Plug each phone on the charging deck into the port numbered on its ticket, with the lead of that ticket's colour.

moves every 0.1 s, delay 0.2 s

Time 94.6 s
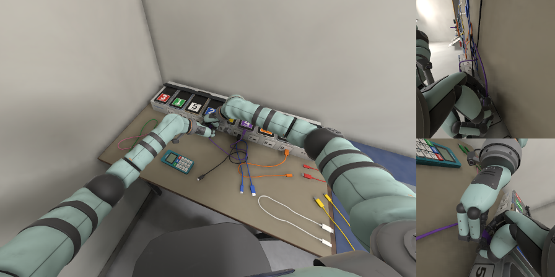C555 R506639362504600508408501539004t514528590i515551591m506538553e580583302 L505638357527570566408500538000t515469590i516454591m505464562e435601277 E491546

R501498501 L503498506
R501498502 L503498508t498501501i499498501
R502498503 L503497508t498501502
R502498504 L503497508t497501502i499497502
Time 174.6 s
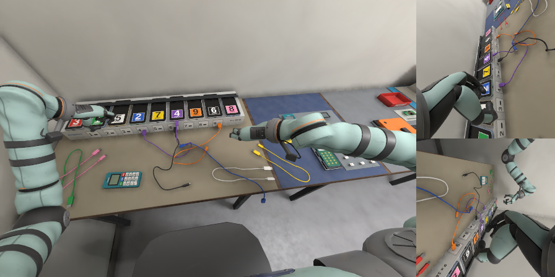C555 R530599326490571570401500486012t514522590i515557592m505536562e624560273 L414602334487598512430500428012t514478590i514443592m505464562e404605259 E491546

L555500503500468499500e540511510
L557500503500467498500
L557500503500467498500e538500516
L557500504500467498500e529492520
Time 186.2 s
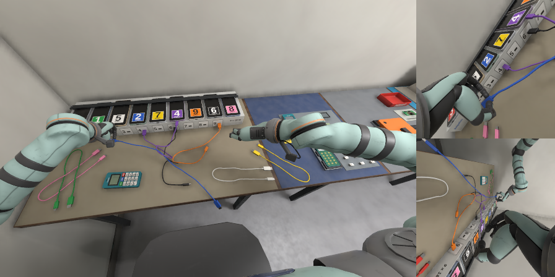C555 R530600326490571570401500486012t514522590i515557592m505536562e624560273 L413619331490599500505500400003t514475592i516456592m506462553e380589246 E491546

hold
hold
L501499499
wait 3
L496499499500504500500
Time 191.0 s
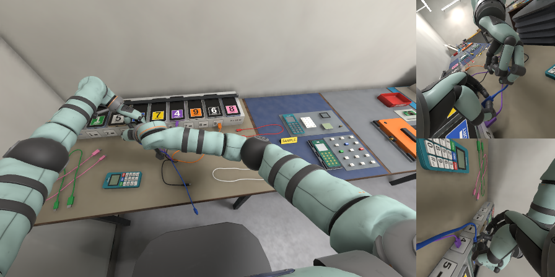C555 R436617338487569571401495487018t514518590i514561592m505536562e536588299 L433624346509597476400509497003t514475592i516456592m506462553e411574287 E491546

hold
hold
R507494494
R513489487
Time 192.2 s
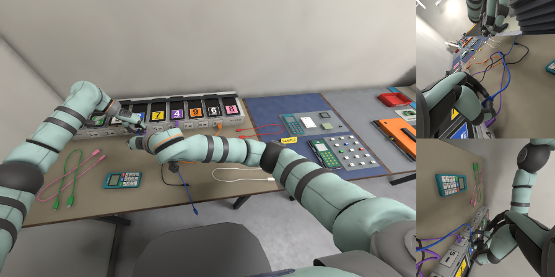C555 R451605322487569571401495487018t514518590i514561592m505536562e549593299 L433623342503600497400503492003t514475592i516456592m506462553e398581275 E491546

L500527489
L500527492501500500500
L501524495
L501519498
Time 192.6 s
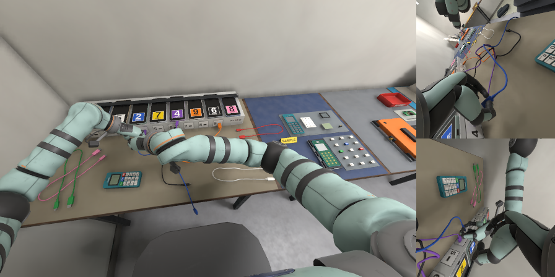C555 R451605321487569571401495487018t514518590i514561592m505536562e550594299 L433633337499599510401500487003t514475592i516456592m506462553e391590262 E491546

L501514499
L501509499
L501506499
L501504499
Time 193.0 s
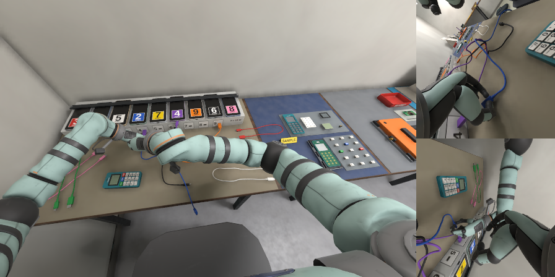C555 R451605321487569571401495487018t514518590i514561592m505536562e550594299 L433642336499599510401500487003t514475592i516456592m506462553e394594260 E491546

L500503499
L500500499
L500494499
L500486499
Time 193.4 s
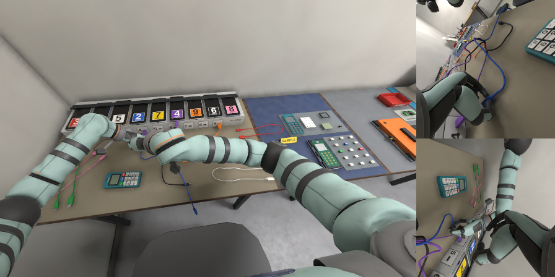C555 R451605322487569571401495487018t514518590i514561592m505536562e549594299 L433642336499599510401500487003t513475591i516455592m506462553e394594261 E491546

L501475500
R500499500 L502468502
R495503506 L502466506
R488508512 L502466510
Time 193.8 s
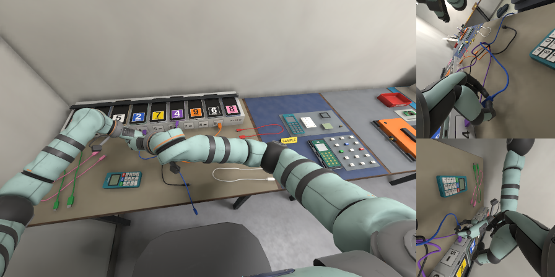C555 R451605321487569571401495487018t514518590i514561592m505536562e550594299 L433635336499599510401500487003t514475592i516456592m506462553e392592261 E491546

R483513518 L501476515
R479515522 L499488518
R477516524 L499497515
R478515522 L500501510
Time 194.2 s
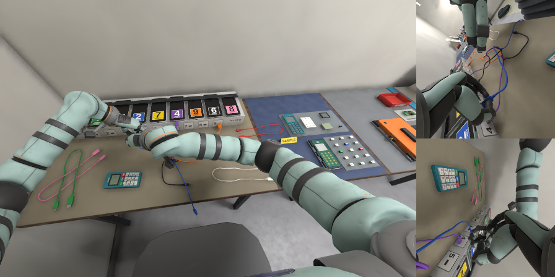C555 R445610328488569571401495487018t514518590i514561592m505536562e546592299 L433624342499599510401500487003t514475592i516456592m506462553e391586266 E491546

R484511517
R490507511 L501499500
R495503505
hold
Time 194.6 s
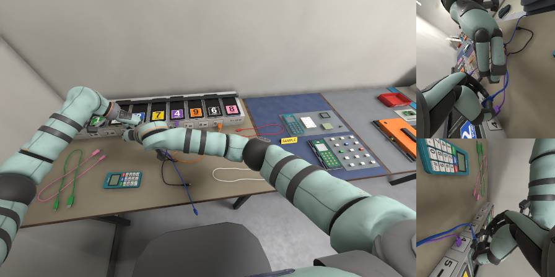C555 R437617337488569571401495487018t514518590i514561592m505536562e538589299 L432624345499599510401500487003t514475592i516456592m506462553e395584270 E491546

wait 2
L501498499
hold
L501498500
L500498501
hold
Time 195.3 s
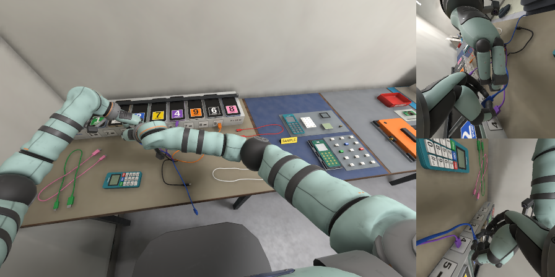C555 R436617338487569571401495487018t514518590i514561592m505536562e536589299 L432624346499599510401500487003t514475592i516456592m506462553e395584270 E491546

L501498499
hold
R502497498 L501498498
R506494496 L501497495
R511491494 L500498491500498500500
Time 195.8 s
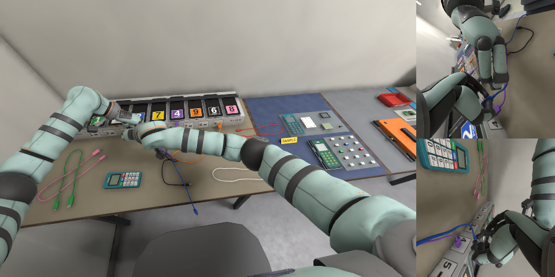C555 R436617338487569571401495487018t514518590i514561592m505536562e536589299 L432624346499599510401500487003t514475592i516456592m506462553e395584270 E491546

R519485491 L494501485500495500500
R527479488 L486505481500492500500
R531476485 L478510481500489500500
R532475483 L474515483500487500500e488511473
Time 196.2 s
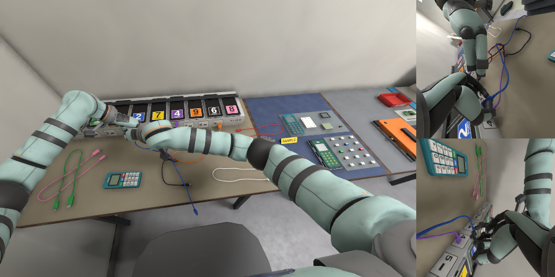C555 R442613335487569571401495487018t514518590i514561592m505536562e541589300 L430625341498599510402500482003t514475592i516456592m506462553e392585266 E491546

R530477482 L477517486500488500500
R527480482e521498504 L483518489500491500500
R521485485 L490519494500495501500
R514490490 L497519497500498501500
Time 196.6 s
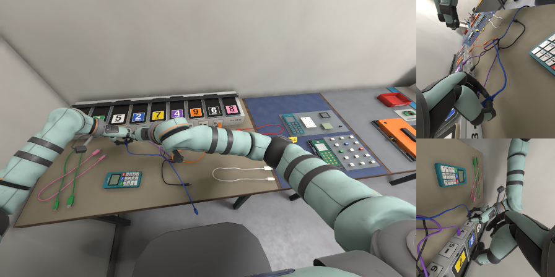C555 R454603328487569571401495487018t514518590i514561592m505536562e552591301 L420632335497599510406501465003t514475592i516456592m506462553e386589255 E491546

R507494495 L500516499500499500500
L501512499
L501508499
L501504499
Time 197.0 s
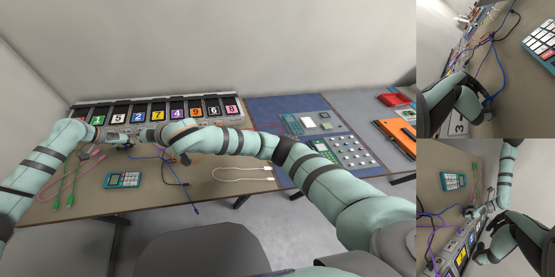C555 R459599324487569571401495487018t514518590i514561592m505536562e557590302 L417640334496599509408500461003t514475592i516456592m506462553e386593252 E491546

hold
hold
hold
hold
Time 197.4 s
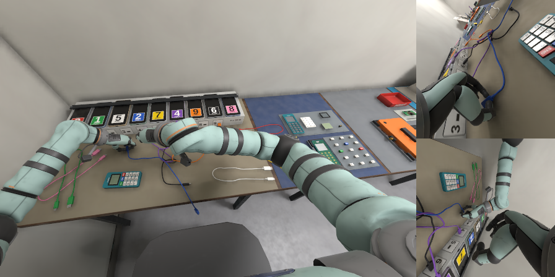C555 R459600324487569571401495487018t514518590i514561592m505536562e557590302 L417642334496599510408500461003t514475592i516456592m506462553e387594252 E491546

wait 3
Lt501494498i501504498
Lt500499500i500501500
Lt500501500i500499500
Lt500502500i499499500
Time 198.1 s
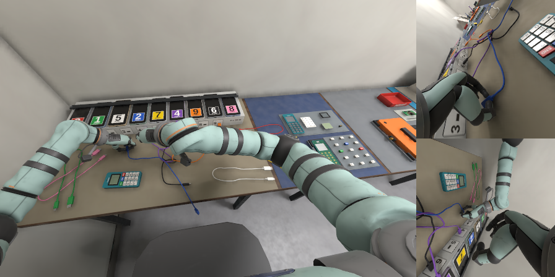C555 R459600324487569571401495487018t514518590i514561592m505536562e557590302 L418642334496599510408500461003t514475592i516455592m506462553e387594252 E491546

Lt500503500i500498500
Lt500504500i500497500
Lt500507500i499488499m500501503
Lm500501506
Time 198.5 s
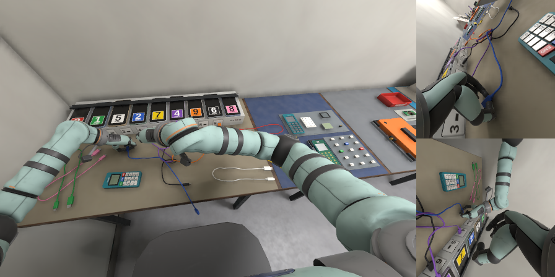C555 R459600324487569571401495487018t514518590i514561592m505536562e557590302 L418642334496599510408500461006t513477591i515454593m506462553e387594252 E491546

R501499499 Lt500502499i499492499m500502506
Lt501497499m500500505
Lt501495499m500500504
Li500501500
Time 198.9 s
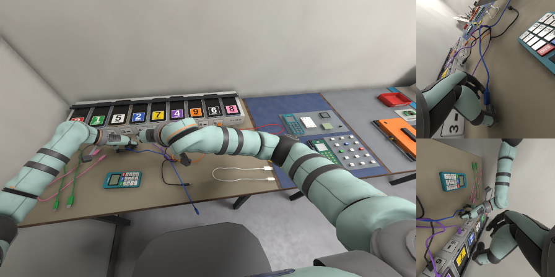C555 R459600324487569571401495487018t514518590i514561592m505536562e557590302 L418643334496599510408500462017t513483591i515443592m506464558e387594251 E491546

hold
hold
L501497499m500500501
L501494500
L500490501
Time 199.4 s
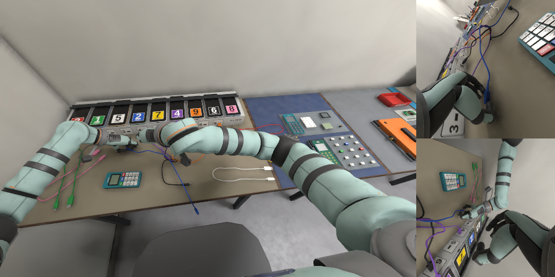C555 R459600324487569571401495487018t514518590i514561592m505536562e557590302 L418643334496599510408500462012t514478590i514443591m506464562e387594251 E491546

L498485501
L497482502
L496481504
L496484504
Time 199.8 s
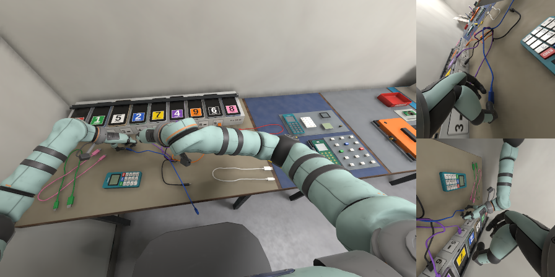C555 R459600324487569571401495487018t514518590i514561592m505536562e557590302 L417639335496599510408500461011t514478590i514443591m506464562e386592252 E491546

L497488503
L499492502
hold
hold
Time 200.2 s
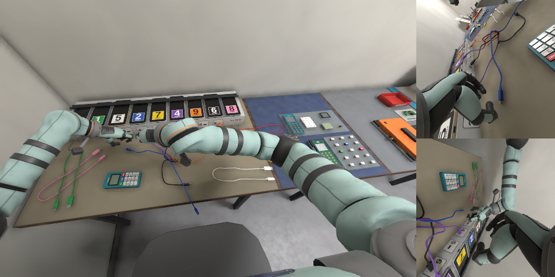C555 R459600324487569571401495487018t514518590i514561592m505536562e557590302 L415633336496599510408500461012t514478590i514443591m506464562e385589254 E491546

hold
hold
L502500499500494500500
L502502498500488500500
L503503497500480500500
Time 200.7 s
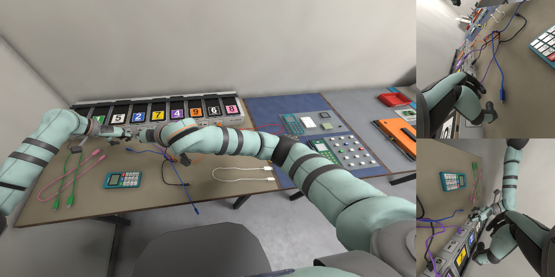C555 R459600324487569571401495487018t514518590i514561592m505536562e557590302 L415632337496599510408500460012t514478590i514443591m506464562e385589254 E491546

L504505496500472501500
L505506496500469500500e500511484
L506506496501469500500e504514486
L506507496501469500500e506514489
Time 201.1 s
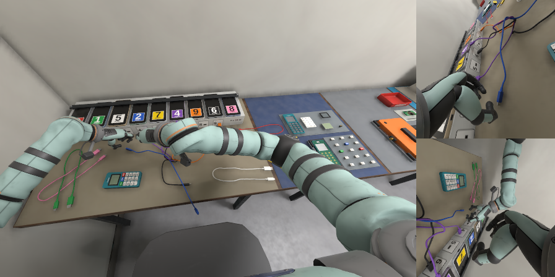C555 R459600324487569571401495487018t514518590i514561592m505536562e557590302 L416635336492599507427499432012t514478590i514443591m506464562e383591249 E491546

L505507496500471500500e509515493
L503507497500478500500
L502508498500486500500
L502508499500493501500
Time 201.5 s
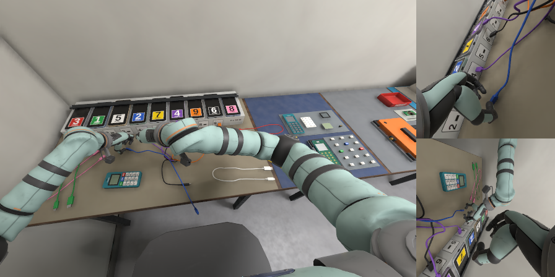C555 R459600324487569571401495487018t514518590i514561592m505536562e557590302 L418639334491599504463500407012t514478590i514443591m506464562e385597243 E491546

L501508499
L501506499
L501504499
hold
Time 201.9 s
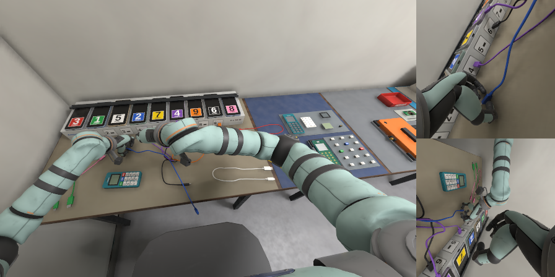C555 R459600324487569571401495487018t514518590i514561592m505536562e557590302 L418643334490599503472500404012t514478590i514443591m506464562e388600242 E491546

hold
Li500499501
hold
Lt500498500i500501501
Lt500496500i500504501
hold
Lt500496500
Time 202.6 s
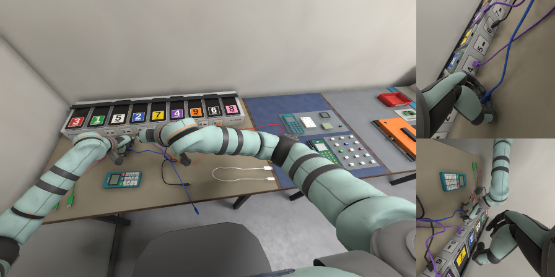C555 R459600324487569571401495487018t514518590i514561592m505536562e557590302 L418643334490599503472500404011t514477590i514444591m506464562e388601242 E491546

Li500504500
Li500504500
Lt500504500i501504500
Lt500504500i500504501
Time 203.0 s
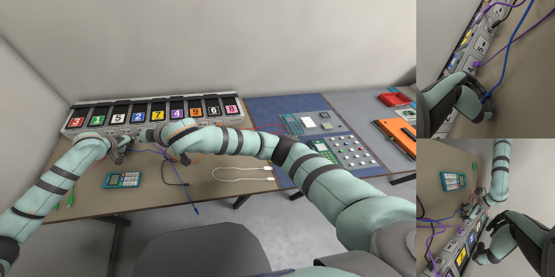C555 R459600324487569571401495487018t514518590i514561592m505536562e556590302 L418643334490599503472500404005t514473590i515446591m506464562e388601242 E491546

Li500504501
Li500504501
Li500504500
Li501504500
Li500504500
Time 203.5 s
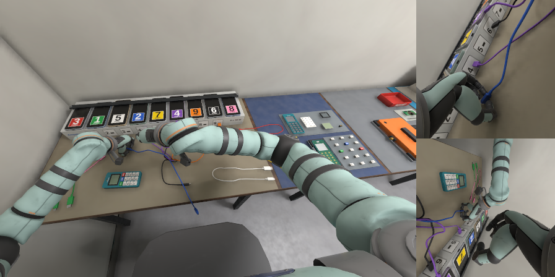C555 R459600324487569571401495487018t514518590i514561592m505536562e556590302 L418643334490599503472500404007t514476590i515450591m506464562e388601242 E491546

Li500504501
Li500504501
Li500504500
Li500501500
Lt500496499i500502499m500500499
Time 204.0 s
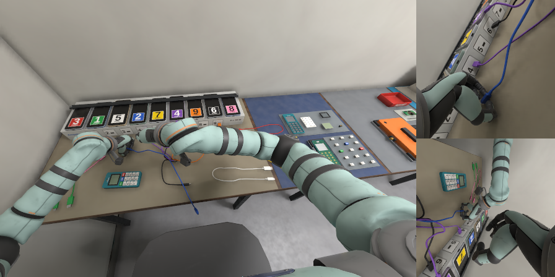C555 R459600324487569571401495487018t514518590i514561592m505536562e556590302 L418643334490599503472500404005t514476590i516454591m506464562e388601242 E491546

Lt501493498i501505498m500500497
Lt500492497i501506497
Li501506497m500500497
Lt500494498i501507497m500500497
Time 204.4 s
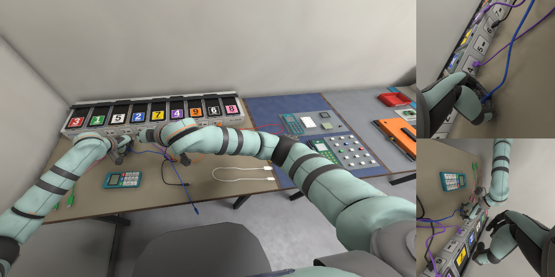C555 R459600324487569571401495487018t514518590i514561592m505536562e556590302 L418643334490599503472500404002t515474590i516455591m506464561e388601242 E491546

hold
L500499498t501495499m500500497
L500497498
L500493498t501494498i502508496m500500497
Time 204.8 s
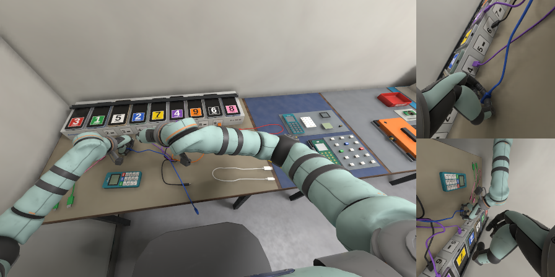C555 R459600324487569571401495487018t514518590i514561592m505536562e556590302 L418643334490599503472500404000t515471589i516456591m506464558e388601242 E491546

L501488499
L501482500
L501479499t501493497m500499498
L501477499
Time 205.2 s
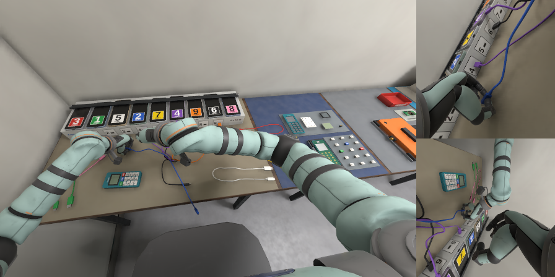C555 R459600324487569571401495487018t514518590i514561592m505536562e557590302 L418641334490599503472500404000t515472589i516457591m506464555e388600242 E491546

L501477500
L501481500
L501486499
L501492499
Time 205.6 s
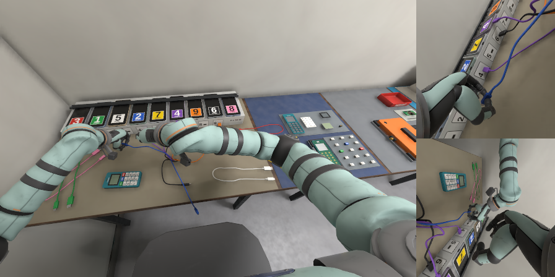C555 R459600324487569571401495487018t514518590i514561592m505536562e557590302 L418632334490599503472500404000t515472589i516457591m506463553e385596244 E491546

hold
hold
R502494493t500503500i500497500
R503490486t500501500i500499499
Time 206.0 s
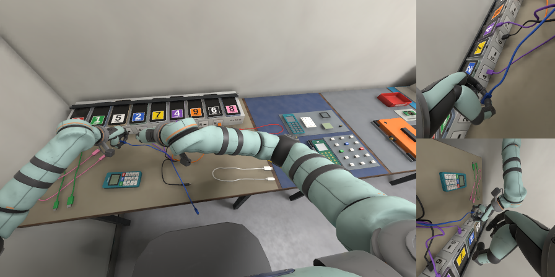C555 R459600324487569571401495487018t514518590i514561592m505536562e557590302 L418629334490599503472500404000t515472589i516457591m506463553e384595245 E491546

R502487478500500502500t500504500i501496499m500500499 L501497498
R499485474499500504500t500504500i500497500m500500501 L501496497
R490491479498500508500t500501500i500498500m499500500 L502491493
R481500487497500512500m500500501 L503485490
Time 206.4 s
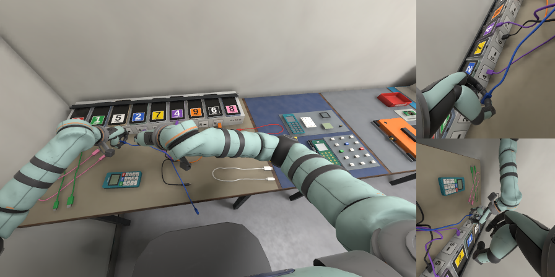C555 R459596319486569571401494487015t514520590i514559591m505536562e556591301 L418629334490599503472500404000t515472589i516457591m506463553e384595244 E491546

R473507496497500517500t500499500i500499500 L503481487501502499500
R468512502498501521500t500503499i500496499m500500499 L504479486503505499500
R466515504499502522500t501500500i500500501m500501500 L505481489508511498500
R466515504501502522500t500503499i500497499m500500499 L507485494512518496500
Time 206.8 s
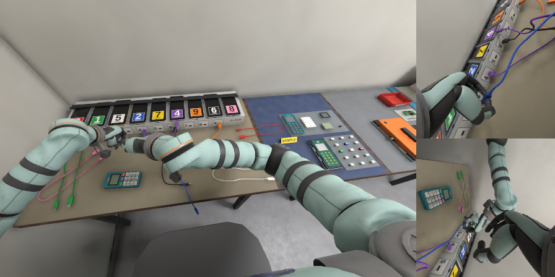C555 R451596313475569568404476488013t514521590i514557591m505536562e551597297 L418623330490599504471501404000t515472589i516457591m506463553e382592242 E491546

R470514506503501520500t500500501i500501501m500500501 L507489499514523493500t501493498i502508494e498504482
R475513510503501515500 L507492502516527491500
R482511515502501509500 L507493504517528489500
R488508518502500505500 L506493505517528488500e508511500
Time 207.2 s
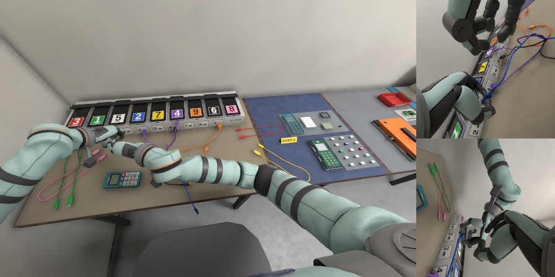C555 R435602316457557569415448490010t514523590i515554591m505537562e545607286 L421617328500598521449518416000t515472589i516457591m506463553e379591235 E491546

R494505516 L505492505515528487500e516518510
R498502511 L506492505514529485500
R500500505500500500500 L507492506512528484500
L507492505510526484500
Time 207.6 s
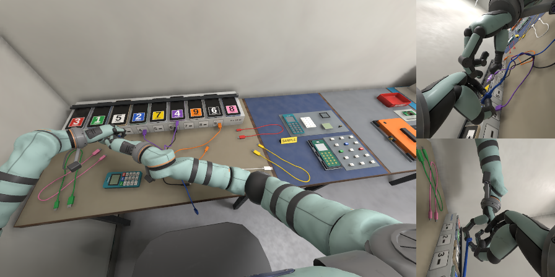C555 R429607323452552571420441489010t514523591i515556592m505536563e540608283 L424615331530588537426546450000t515472590i516457591m506463553e382596234 E491546

L506493504507520488500
L504495502504513492500
L503497500502506496500
hold
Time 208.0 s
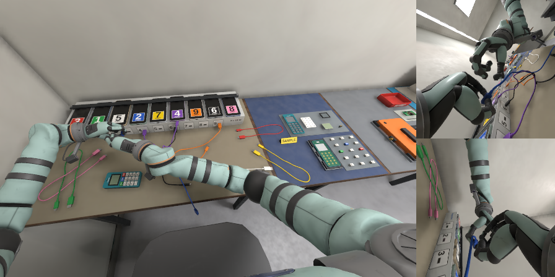C555 R428607324452552571420441489011t514523591i515556592m505536563e540607283 L428612333561572532427567487000t515472590i516457591m506463553e389599247 E491546

L501498499
hold
R501499500t500503500i500497500
R499501503t500505500i500495500
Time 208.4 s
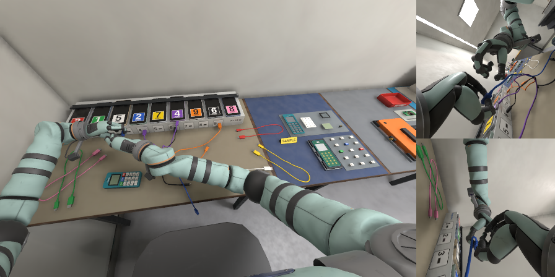C555 R428607324452552571420441489011t514523591i515556592m505536563e540607283 L428611334566569530429570492000t515472590i516457591m506463553e390599250 E491546

R497502506i500495500
R495504508i501494500
R494505509i501495500
R495503508t500501500
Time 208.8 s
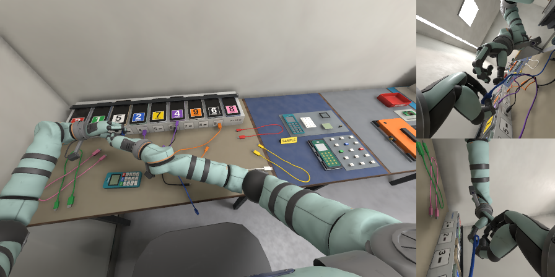C555 R427609326452552571420441489004t514527591i515551592m505536563e539607283 L428611334565569530429570492000t515472590i516457591m506463553e390599250 E491546

R498501505t500502500
R500500501t501503500
Rt500500499i500499499
Rt500502498i500496498m500500499
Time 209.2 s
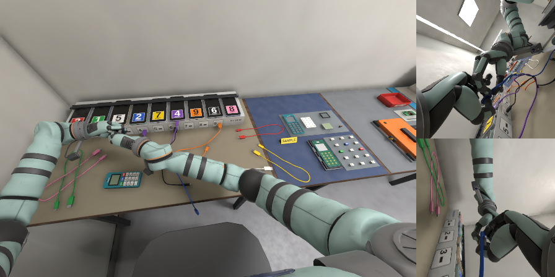C555 R425611330452552571420441489000t514529591i516547592m505536563e536606283 L428611334565569530429570492000t515472590i516457591m506463553e390599249 E491546

Rt501505497i501493497m500500497
Rt501507497i501492496
Rt501507497m500500497 L501498499
Rm500500497
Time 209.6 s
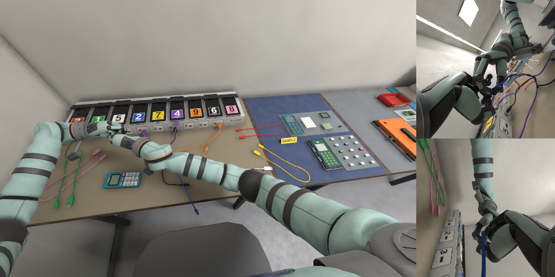C555 R425611330452552571420441489000t515530590i516545591m505536561e536606283 L428611333565569530429570492000t515472590i516457591m506463553e390599249 E491546

Rt501506497i501494497
Rt501505498m500500497
Ri501495498
Rt501504499i501496499m500500497 Lt500495499i501507496
Rt500503499i500497499 Lt500498500i500502499
Rm500501499 Lt500501500i500499500
